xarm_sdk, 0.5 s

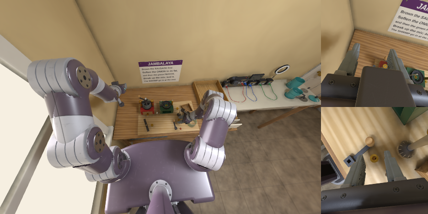R 407 -224 932, 21 48 -85, 91 -41 -1, 41. L 536 215 1297, 82 5 -57, 6 -100 0, 60. Base. Camera 11 -8 1840, 52 -5 -85, -10 -100 0
right.set_servo_cartesian([407.3, -224.5, 931.6, -179.6, -32.0, 65.5])
right.set_gripper_position(367)
left.set_servo_cartesian([535.7, 214.9, 1296.8, -179.8, -55.1, 3.1])
left.set_gripper_position(543)
base.move(0.0, 0.0, 0.0)

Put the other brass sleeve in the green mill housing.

right.set_servo_cartesian([412.6, -214.7, 914.5, -179.8, -32.0, 65.5])
left.set_servo_cartesian([535.7, 214.9, 1296.7, -179.9, -55.1, 3.2])
base.move(0.1, 0.1, 0.0)
